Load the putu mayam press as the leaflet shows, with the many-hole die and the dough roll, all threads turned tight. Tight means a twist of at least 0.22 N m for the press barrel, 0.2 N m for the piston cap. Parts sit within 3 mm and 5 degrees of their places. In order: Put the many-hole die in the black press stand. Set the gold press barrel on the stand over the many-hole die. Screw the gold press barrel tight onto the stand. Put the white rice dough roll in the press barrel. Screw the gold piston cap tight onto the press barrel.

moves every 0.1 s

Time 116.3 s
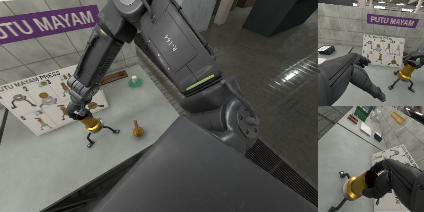C556 R414608307501600499400501496044t511511604i520568605m505567605r492534548l482535543e492516328 L383586246543571556580500439080t513510603i518411604m503410605r489410602l476412586e410538139

R501500499501533501500i498485498m500486497e503531518
R501500498501549500500t506530492i498484497m500485496r500501499
R500499499501564500500t506532491i498482497m501484496r500501499
R500499499501572501500t506534489i499481496m501483495e468526487
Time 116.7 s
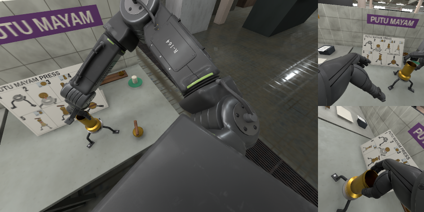C556 R414608307501600499408501538044t513512604i520568605m504567605r492535547l482535543e491524331 L383586246543571556580500439080t513510603i518411604m503410605r489410602l476412586e410537139

R501499499501576501500t505535489e459519474
R501500498501577500500e453507459
R500500499501577499500e451496446
R501499499501576499500t505533490i497483497m500485496e453489437
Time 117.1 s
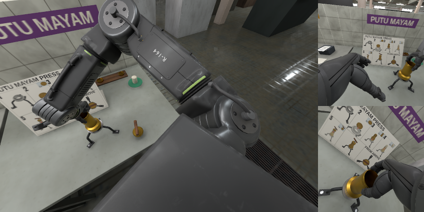C556 R414608308500600498464502593043t513512604i521567605m505567605r492536547l482535543e478527322 L383586246543571556580500439080t513510603i518411604m503410605r489410602l476412586e409538139

R500499498502561499500t505532491i497484498e464491445
R500499499502539500500
Rt504531492m500486497
hold
